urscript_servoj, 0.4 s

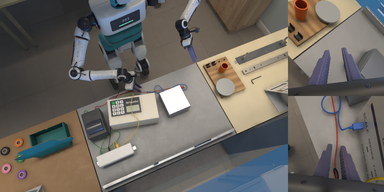R joints 56 40 -68 109 -117 73 8, 471 -85 57, 22 33 -92, 82 -58 -1, 20. L joints 96 74 -97 130 -131 73 -63, 512 332 214, 68 14 -72, 62 -63 46, 30. Torso joints 359. Base. Camera 993 -302 1458, -31 15 -94, 47 88 -1
servoj([0.9700, 0.7017, -1.1887, 1.9040, -2.0506, 1.2740, 0.1424]) # right
rq_move(216) # right
servoj([1.6746, 1.2947, -1.6913, 2.2757, -2.2941, 1.2793, -1.1041]) # left
rq_move(196) # left
set_torso([0.359])
set_base([0.000, 0.000, 0.0000])

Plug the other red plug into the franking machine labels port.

servoj([0.9342, 0.6772, -1.2140, 1.8500, -2.1033, 1.2206, 0.1213]) # right
set_base([0.000, 0.000, 0.0003])
